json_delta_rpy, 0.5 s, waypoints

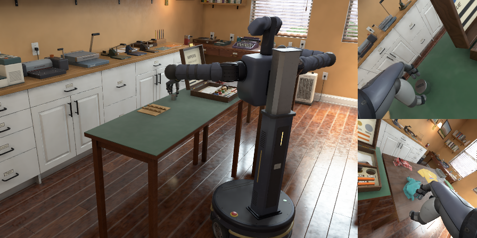R 520 -399 983, 17 -3 -98, 97 -16 18, 39, tips 15 20 124, 24 74 126, 7 74 125, -10 40 66, -21 39 59. L 654 306 826, 0 0 -100, -96 -27 0, 55, tips 14 -12 124, 24 -82 125, 6 -81 125, -10 -40 66, -22 -39 59. Base. Camera -1413 1160 1510, 85 -37 -37, -39 -92 3

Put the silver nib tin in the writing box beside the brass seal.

{"right": {"position": {"x": -0.4, "y": 0.1, "z": 0.3}, "rotation": {"roll": -0.2, "pitch": 0.1, "yaw": 0.2}, "thumb": {"thumb_x": 0.3, "thumb_y": 0.9, "thumb_z": 0.0}, "index": {"index_x": 0.0, "index_y": -0.4, "index_z": 0.0}, "middle": {"middle_x": 0.0, "middle_y": -0.4, "middle_z": -0.1}, "ring": {"ring_x": -0.1, "ring_y": 0.0, "ring_z": -0.1}, "little": {"little_x": -0.1, "little_y": 0.2, "little_z": -0.6}}, "left": {"position": {"x": 0.0, "y": 0.0, "z": -10.0}, "rotation": {"roll": 0.5, "pitch": 0.0, "yaw": -0.5}, "thumb": {"thumb_x": 0.2, "thumb_y": -0.3, "thumb_z": 0.0}, "index": {"index_x": 0.0, "index_y": -0.2, "index_z": 0.0}, "middle": {"middle_x": 0.0, "middle_y": 0.2, "middle_z": 0.0}, "ring": {"ring_x": 0.0, "ring_y": 0.0, "ring_z": 0.1}, "little": {"little_x": 0.2, "little_y": 0.0, "little_z": 0.0}}, "base": {"forward": 0.0, "left": 0.0, "turn_left": -0.1}}
